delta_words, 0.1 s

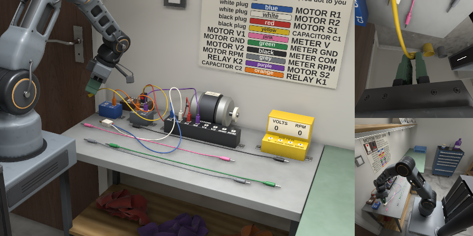R -271 543 1429, -46 89 -4, 9 0 -100, 11. Base. Camera 1492, 1 41 91, 100 -3 0

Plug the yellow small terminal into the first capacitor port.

R left 3 up 4 away 16 tipaway 3 ccw 14 tipright 13 close 11 B500500500
